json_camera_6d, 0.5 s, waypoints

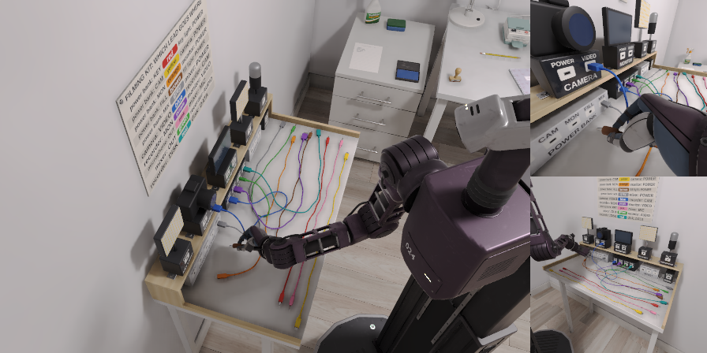R -71 199 1357, -64 46 61, 4 -78 63, 1, tips 13 30 104, 13 49 105, 6 38 53, -9 36 47, -18 33 46. Base. Camera 2048, 0 -62 -78
{"arm": {"position": [-0.071, 0.199, 1.357], "rotation": [-0.768, -0.430, -0.475, 0.045, -0.775, 0.630], "gripper": 0.001, "thumb": [0.013, 0.030, 0.104], "index": [0.013, 0.049, 0.105], "middle": [0.006, 0.038, 0.053], "ring": [-0.009, 0.036, 0.047], "little": [-0.018, 0.033, 0.046]}, "base": [0.000, 0.000, 0.000]}

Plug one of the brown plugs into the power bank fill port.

{"arm": {"position": [-0.107, 0.186, 1.405], "rotation": [-0.692, -0.659, -0.294, 0.431, -0.704, 0.564], "gripper": 0.000, "thumb": [0.014, 0.047, 0.097], "index": [0.016, 0.032, 0.098], "middle": [0.006, 0.038, 0.053], "ring": [-0.009, 0.036, 0.047], "little": [-0.016, 0.033, 0.046]}, "base": [0.000, 0.000, 0.001]}
